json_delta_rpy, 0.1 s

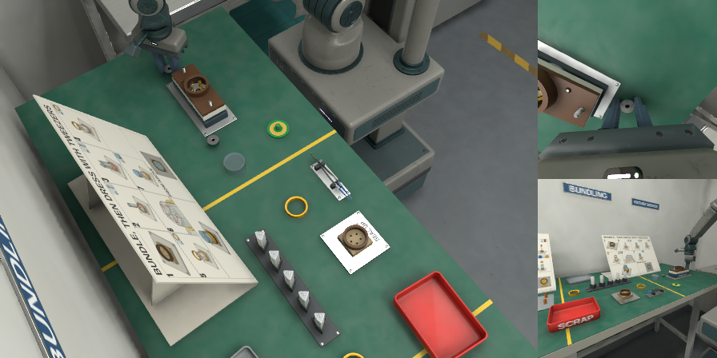R 448 -115 18, 0 -1 -100, 56 -83 0, 24. Camera 697 757 980, -25 -44 -86, -83 56 -5

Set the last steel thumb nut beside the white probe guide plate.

{"arm": {"grip": 0.35}}
